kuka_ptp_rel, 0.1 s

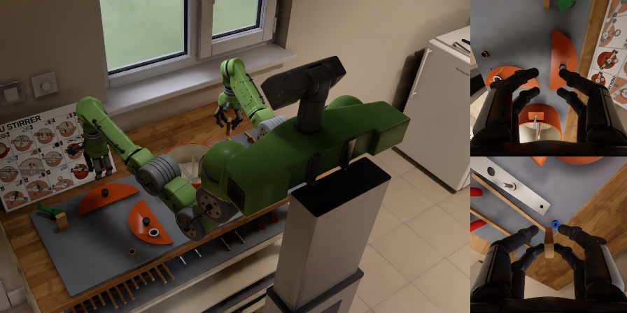R joints 4 45 21 47 120 148 74, 666 -235 144, 1 0 -100, 75 67 0, 29, tips 18 -23 147, 18 23 147, -18 14 148, -18 -13 148. L joints 16 29 70 13 122 145 -73, 603 341 202, 0 0 -100, 100 1 0, 31, tips 18 23 146, 18 -23 147, -18 -23 147, -18 23 147. Torso joints 699. Base. Camera -627 738 1367, 59 -47 -65, -57 -82 7

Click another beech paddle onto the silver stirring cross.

R: PTP_REL {A1 -2.29, A2 -3.04, A3 6.87, A4 -2.68, A5 -2.66, A6 3.01, A7 -10.73}
R: GRIP(29.4)
L: GRIP(31.0)
